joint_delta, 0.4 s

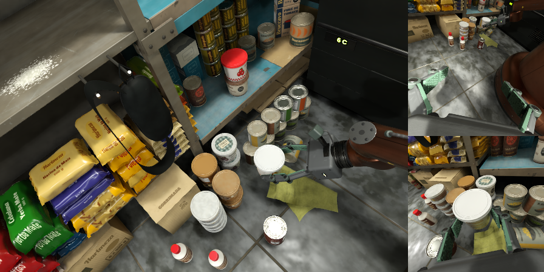R joints -8 -3 45 92 86 -32 101, 337 -573 163, 79 -27 -55, -32 -95 0, 70. L joints 14 36 -21 123 70 -71 114, 443 82 318, -10 -76 -64, -99 14 -2, 138. Torso joints 28. Camera 407 -249 839, 14 -56 -82, -98 6 -21

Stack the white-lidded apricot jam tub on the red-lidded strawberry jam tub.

R491502498526469507549497
